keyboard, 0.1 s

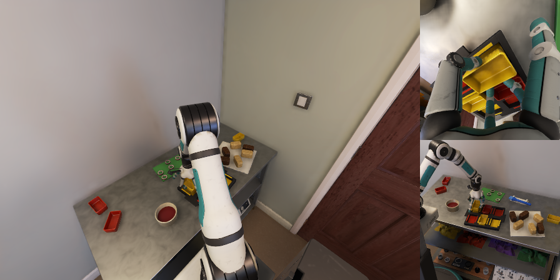R -115 799 610, -1 100 0, 60 0 80, 58, tips 0 -37 147, 98 -32 140, 21 30 146, -21 30 147, -98 -32 141. Base. Camera 866, 0 62 78, 100 0 0

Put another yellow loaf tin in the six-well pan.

> f4 s1 x15
